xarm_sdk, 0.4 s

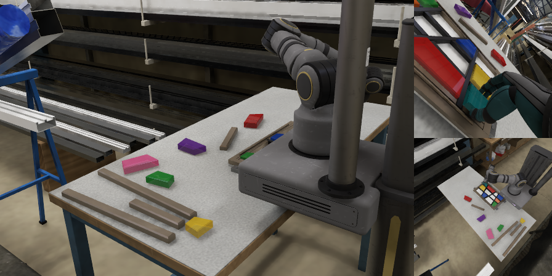R 174 -342 36, 1 -1 -100, 100 -1 1, 30, tips 12 17 104, 18 60 105, 4 60 105. Base. Camera -332 886 575, 59 -70 -39, -77 -63 -4
arm.set_servo_cartesian([174.4, -341.8, 36.0, 179.3, 0.5, 89.6])
arm.set_gripper_position(321)
arm.move_thumb(12.2, 16.8, 104.2)
arm.move_index(17.5, 59.7, 105.3)
arm.move_middle(3.8, 60.0, 104.8)
base.move(0.0, 0.0, 0.0)

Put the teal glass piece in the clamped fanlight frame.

arm.set_servo_cartesian([173.9, -341.9, 31.9, 179.4, 0.5, 89.6])
arm.set_gripper_position(167)
arm.move_thumb(13.1, 26.9, 102.2)
arm.move_index(17.5, 52.7, 103.3)
arm.move_middle(3.2, 55.4, 104.1)
